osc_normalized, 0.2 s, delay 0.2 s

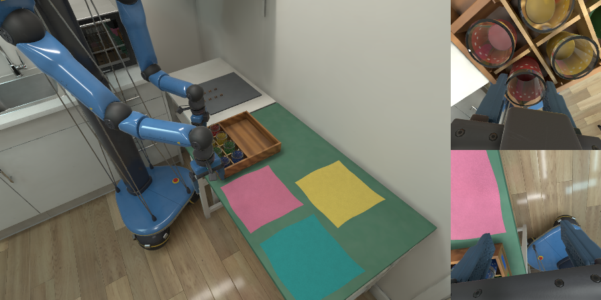R 636 -151 162, 0 0 -100, -50 -87 0, 94. L 397 147 82, 0 0 -100, 24 -97 0, 53. Base. Camera 1019 -601 920, -39 58 -71, 87 49 -7

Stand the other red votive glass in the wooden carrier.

[0.000, 0.000, 0.000, 0.000, 0.000, 0.000, -1.00, 0.001, 0.000, -0.014, 0.000, 0.000, 0.000, -0.44, 0.000, 0.000, 0.000]
